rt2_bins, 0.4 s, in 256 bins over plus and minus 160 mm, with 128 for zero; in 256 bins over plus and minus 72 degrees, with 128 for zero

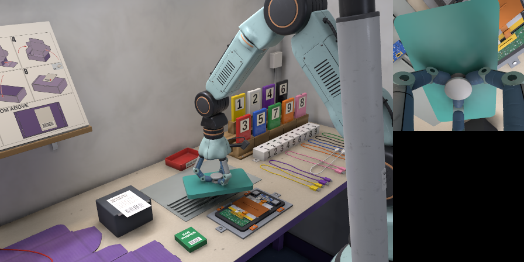R 429 21 876, -3 -1 -100, -30 95 0, 26, tips 0 -22 132, 18 10 132, -18 10 132. Base. Camera -254 700 1426, 69 -62 -37, -68 -73 -5

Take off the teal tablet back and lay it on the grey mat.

0 183 144 128 126 129 71 236 128 128 128 129 128 128 127 129 128 128 128 128
